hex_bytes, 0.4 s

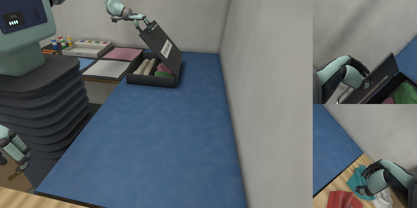R -268 284 214, 0 100 0, 99 0 -16, 29, tips 12 19 105, 18 60 105, 3 60 105. L -54 248 1003, 46 88 -10, -86 47 17, 17, tips 13 -24 104, 18 -54 106, 4 -54 106. Base. Camera 527, 0 58 81, 100 0 0

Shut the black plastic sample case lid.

800800800800800800A348008008008008008008008008007FFA178B99107F8807C8380D80D8038007F48008007F4800800800800
